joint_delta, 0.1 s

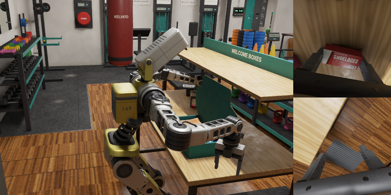R joints 83 97 -88 120 -92 86 -21, 305 -424 80, 0 0 -100, 70 -71 0, 80. L joints 87 47 -104 54 86 -74 82, 559 458 19, 6 20 -98, -95 30 0, 79. Torso joints 316. Base. Camera -286 -1321 750, 23 91 -33, 97 -24 2

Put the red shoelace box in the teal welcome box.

L523514506529494474511498 B500500500
